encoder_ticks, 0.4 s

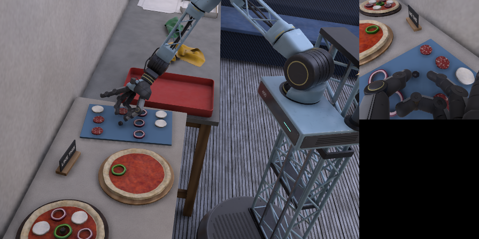R joints 67 67 29 102 -118 -28 121, 691 -313 62, 63 45 -63, 58 -82 -1, 34, tips 0 -29 176, 30 128 154, 0 28 178, -30 -25 119. Torso joints 710. Camera 908 1062 1162, -26 -74 -62, -96 24 12
2806,2814,2379,3206,708,1732,3426,34,0,-29,176,30,128,154,0,28,178,-30,-25,119,710

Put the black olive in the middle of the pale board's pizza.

2787,2811,2356,3188,682,1700,3447,34,0,-29,176,30,129,153,0,28,178,-30,-25,119,710
